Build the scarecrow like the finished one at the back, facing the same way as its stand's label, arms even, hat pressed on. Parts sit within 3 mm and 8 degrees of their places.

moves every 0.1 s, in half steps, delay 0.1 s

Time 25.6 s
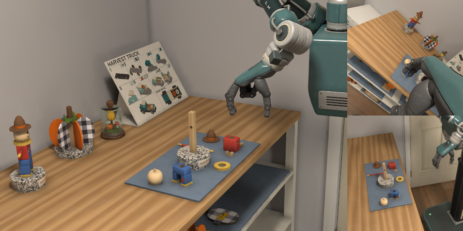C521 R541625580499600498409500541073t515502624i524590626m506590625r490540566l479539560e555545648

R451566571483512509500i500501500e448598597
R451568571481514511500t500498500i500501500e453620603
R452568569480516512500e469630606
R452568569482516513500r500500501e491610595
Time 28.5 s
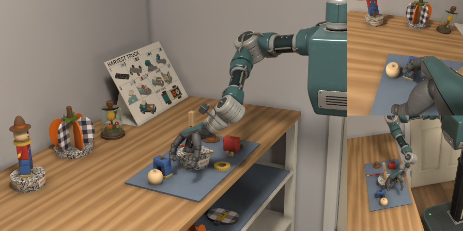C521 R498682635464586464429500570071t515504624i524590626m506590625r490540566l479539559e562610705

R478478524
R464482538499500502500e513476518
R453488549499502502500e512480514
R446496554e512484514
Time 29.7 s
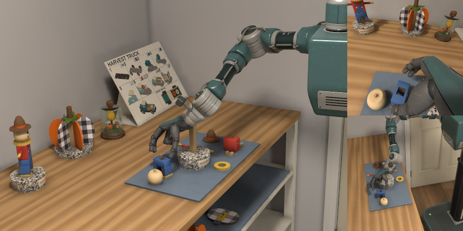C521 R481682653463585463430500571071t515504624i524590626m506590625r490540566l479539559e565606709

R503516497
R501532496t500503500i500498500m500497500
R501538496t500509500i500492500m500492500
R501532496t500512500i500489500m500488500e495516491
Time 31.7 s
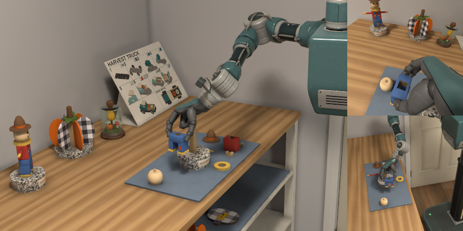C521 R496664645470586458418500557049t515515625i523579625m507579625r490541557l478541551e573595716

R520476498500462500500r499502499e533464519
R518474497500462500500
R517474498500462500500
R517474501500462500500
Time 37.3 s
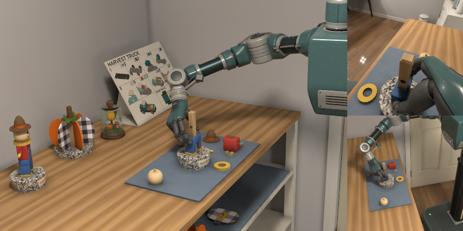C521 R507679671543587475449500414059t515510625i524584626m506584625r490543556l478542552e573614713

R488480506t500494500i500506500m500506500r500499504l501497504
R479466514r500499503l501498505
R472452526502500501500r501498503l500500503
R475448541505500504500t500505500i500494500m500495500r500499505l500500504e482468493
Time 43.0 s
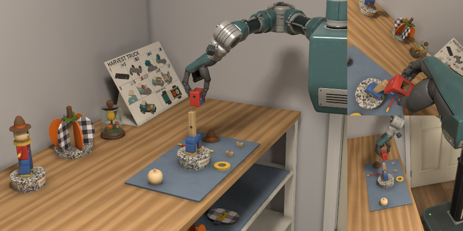C521 R510638673499600500412499548029t515525624i524569625m507569625r490542556l478541551e587590724

R476508478500508500500
R490508490
hold
hold
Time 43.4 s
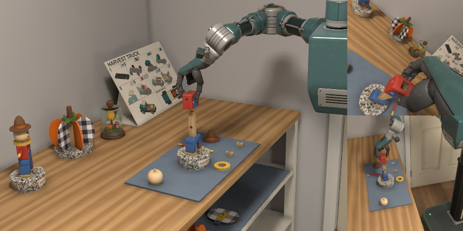C521 R507640670499600500414499551029t515525624i524569625m507569625r490542556l478541551e582591722

hold
R503512500
R504522501502502501500
R504526501
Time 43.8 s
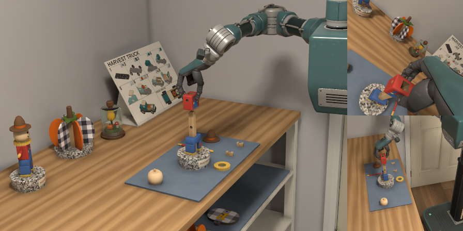C521 R507642671499600500414499551029t515525624i524569625m507569625r490542556l478541551e583592722

R504524498
R503530497
R503538497
R501554496
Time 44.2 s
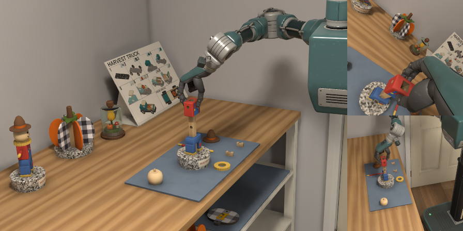C521 R508649671498600500414499552029t515525624i524569625m507569625r490542556l478541551e583596722

R503566497e502530501
R503566497e500530497
R503556497t501515496i499493498m499492498r500501500e501528498
R501542496499500502500t500505499i500498499m500497499e501520498
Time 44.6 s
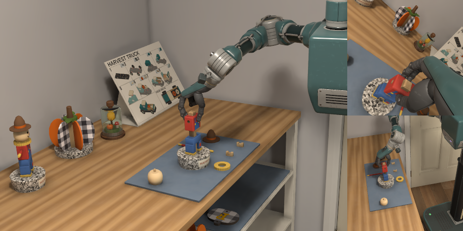C521 R508662671499600500414499552029t515525624i524569625m507569625r490542556l478541551e582602721

R501530496t500499500i500501500m500501500r500499500
R503512497t500499500i500501500r500499500
Rt500498500i500502500m500502500
Rt500498500i500502500m500502500
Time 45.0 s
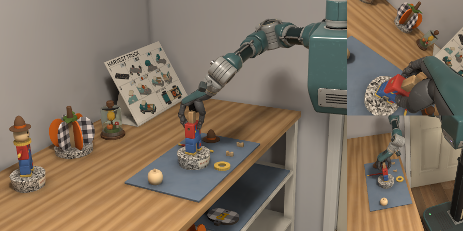C521 R508666671498600500414498552033t515523624i524571625m507571625r490542556l478541551e582604721

Rt500497500i500503500m500503500
R500496497
R500484497500498500500t500492500i500507500m500507500r500498502l501498502
R500466497500494500500r500499506l501498505
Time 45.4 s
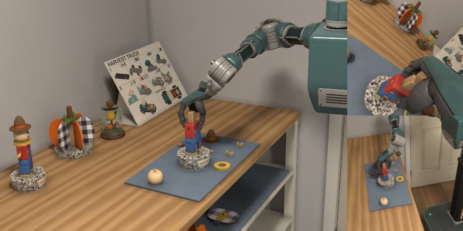C521 R508665671498600500414499551041t515519624i524575625m507575625r490541557l478541551e583603721

R500448500500484500500l501498505
R500432503497476500500r500500504
R501424508496470502500l500500502
R497422516496468502500r500500502l500500502
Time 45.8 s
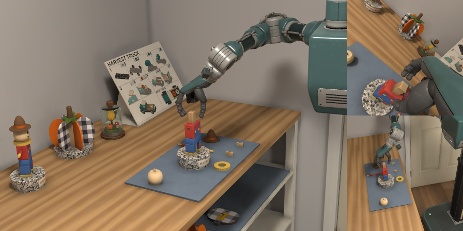C521 R507652672498600498407499537051t515514624i524580625m507580625r491540563l479539556e588597725

R494438526497470500500
R492462535497474500500r500500502l500500502
R492492542497478500500r500500502
R491514544497480500500
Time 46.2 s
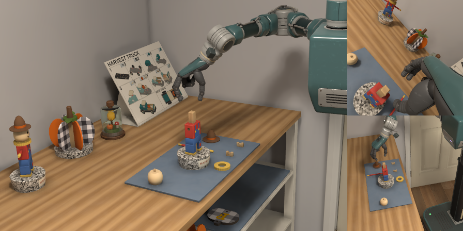C521 R506643680498600495402499518051t515514624i524580625m507580625r491540565l479539559e597594728

R494522536499486502500l500500501e524502509
R496520525500492500500
R498512509
R502506501
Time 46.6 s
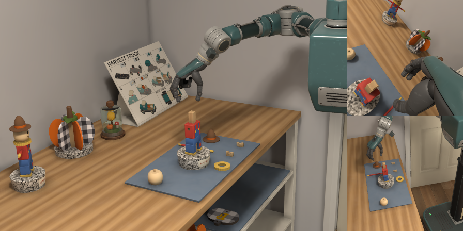C521 R505648686499600494401500510051t515514624i524580625m507580625r491541566l478539560e600594729

hold
hold
hold
Rt500497500i499504501m499496498
Rt500489501i497513502m498479488
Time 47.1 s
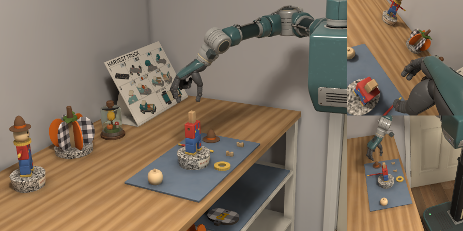C521 R505648686499600495401499510052t515514624i524581625m506579625r491541566l478539560e600594729

Rt500480500i494520500m499467469
Rt500478499i493520498m500471460
Rt500485498i494513497m501485467
Ri497506498
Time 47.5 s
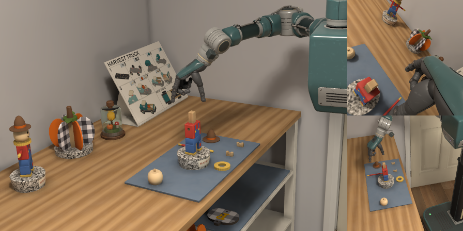C521 R505648686499600495401499511069t515490624i516604624m506544584r491541566l478539560e600594729

Rt500498499m501498493
Rm501500495
R500500497t500502501i500498501e502512501
R499510502t500507501i500493501e503514503
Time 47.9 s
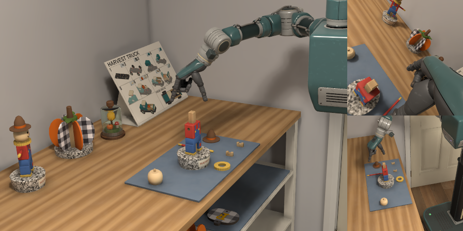C521 R505648686499600495401499511070t515489623i515604624m507543575r491541566l478539560e600595729

R499520507500496500500t500513501i500488501
R498526512499490502500t500513499i500487497
R500534513497486500500t500512494i500489492
R497538516497480500500t500511488i500489485
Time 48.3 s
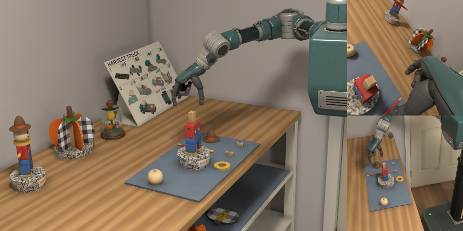C521 R504653689499600494400499504046t515504623i515587622m507543575r491541566l478539560e602598729

R496538515497474500500t501511484i501489485
R496538515497472500500t501510488i501490491
R497538516497472500500t501512493i501490496
R497540516497470500500t501510498i501490500
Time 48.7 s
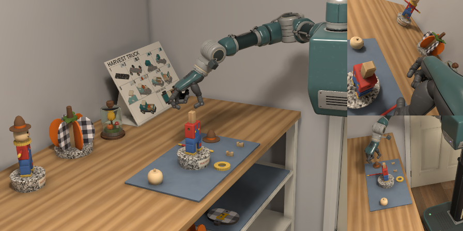C521 R503662693501600491401500484025t516518607i516573608m507543575r491541566l478539560e603601729

R497540516497470500500t501511500i501495500
R496538515497470500500t501508500i501495500
R496538515498470499500t499496499i500498499m500500499
R496540515498470499500t500499498i501493497m500500497r500500498l501500498
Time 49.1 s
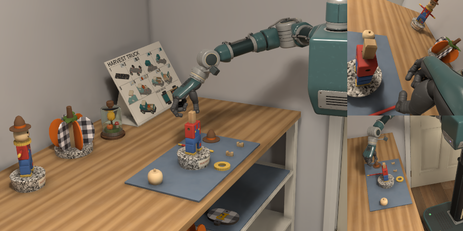C521 R502671696504599490407500463012t517528607i518566608m507543575r491541566l478539560e600607728

R497540516498470499500t500499500i500498500m499500500r499500500l501500500
R497540516498470499500e474526487
R496538515497472500500t500504501l500500501
R496538515498472499500t500503499i500497499m500501500
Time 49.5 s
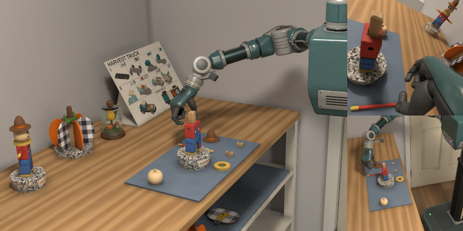C521 R501679700507599489417500444011t517527607i518564608m506543574r490540566l479539559e595612726

R496540515498470499500t500502500i500501500
R496540515498470499500i500501500
R497540513498470499500
R497538513500470497500
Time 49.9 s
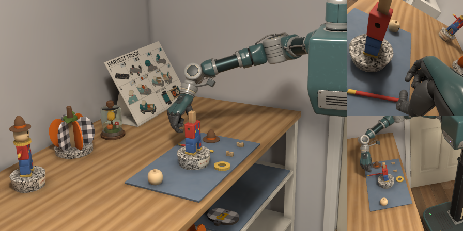C521 R501688704511599489432499427010t517530607i518564607m506544574r490540566l479539560e587619720

R496536512500474497500
R497538510500478497500
R500536510500484500500
R501530506500490500500
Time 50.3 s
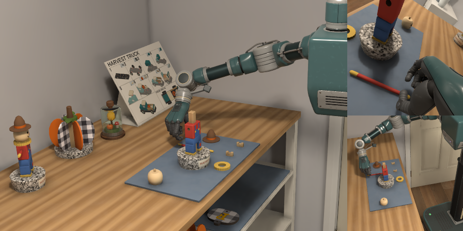C521 R500697707514598490444499417010t517529607i518564607m506544574r490540566l479539560e578624713

R503522503
R501510498
R501502498
hold
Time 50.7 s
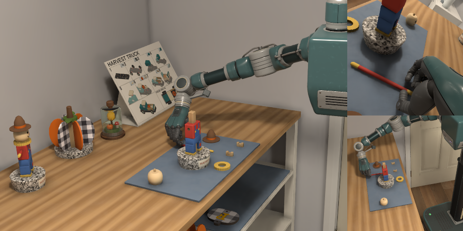C521 R500700708515598490446499416010t517529607i518564607m506544574r490540566l479539560e575626711

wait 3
R503500497502498501500
R502504494
R502508494503498500500
R502510494
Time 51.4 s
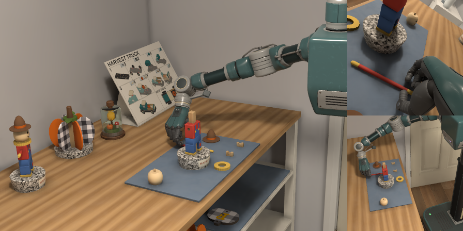C521 R500701707514599491447500415010t517529607i518564607m506544574r490540566l479539560e575627710

R503510497
R503510497
R503508497
R504508495
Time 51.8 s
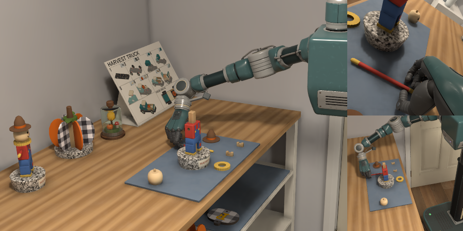C521 R500703707515599491447501415010t517529607i518564607m506544574r490540566l479539560e574628709

R503508497
R503498497
hold
hold
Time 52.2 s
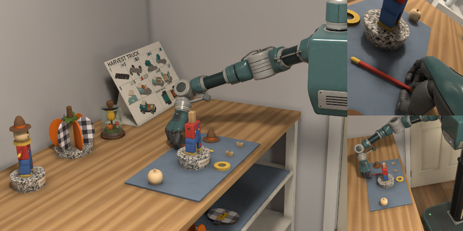C521 R500704707515599491447501415010t517530606i518564607m506544574r490540566l479539560e574628709

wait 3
Rt500501500
Rt500505500i500495500
hold
hold
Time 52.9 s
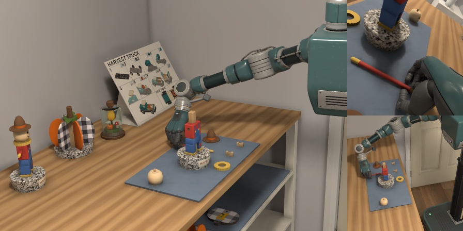C521 R500704707515599491447501415005t518533606i518561608m506544574r490540566l479539560e574628709

Rt500502500i501495500
Ri501495500
R503500497t500502500i501495500
Rt500502500i500495500
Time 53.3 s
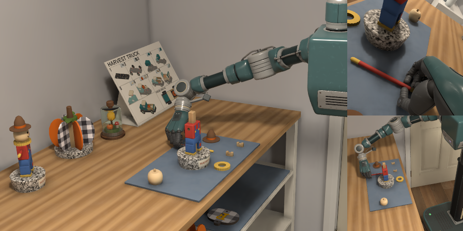C521 R500704707515599491447501415000t518535606i519556608m506544574r490540566l479539560e574628709

R503502497t500499500i500499500
Rt501508495i502491494m500500499r500500499l500500499
R503502497t502517489i503484488m500500497r500500497l501500497
Rt503522485i504481485
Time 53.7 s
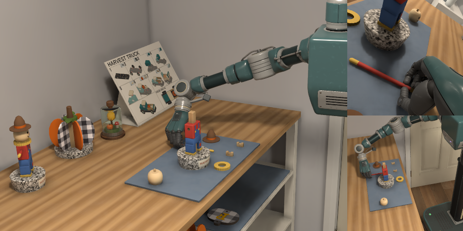C521 R500704707515599491447501415000t518536605i520554607m506544573r490540564l479539558e574628708

Rt503521486m500500497r500500497l501501497
Rt503522486i504480486m500500497r500500497l501501497
Rm500500497
Rt502520487i504481487m500500497r500501497l500500498
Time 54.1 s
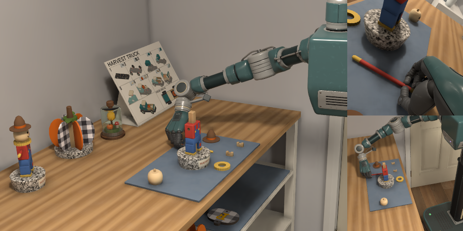C521 R500704707515599491447501415000t518537606i519554607m506544569r490540561l479540555e574628709

Rt503522485i505480484m500500497r500501497l500500498
R503498497m500500497l500500498
R505490497500502500500m500500497r500501497l500501498
R510478498500506500500t502520487i504481486m500500497
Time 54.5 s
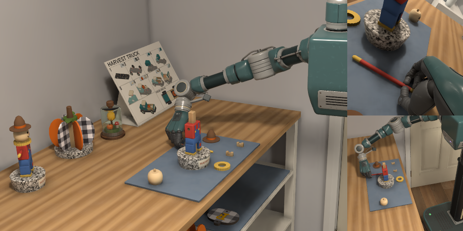C521 R500704707515599491447501415000t518537606i519554607m506544565r490541558l479540552e575628709

R514468498500514500500t502516491i504485490m500500497r500501498l500501498
R520466501500524500500t501511494i502489493r500501498
R523468500499530502500t501509495i502490494m500501499l500501499
R524468499499536502500r500501499
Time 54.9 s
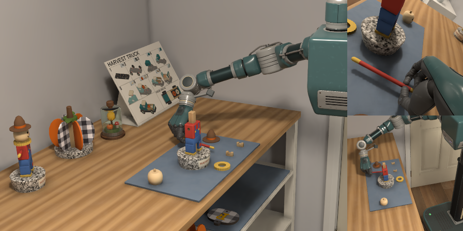C521 R504697708513599489434500425000t518537606i520554608m506544562r490542555l478541550e586625718

R522468498500538500500
R522470498500538500500
R524470499500538500500e554470528
R526470500500538500500
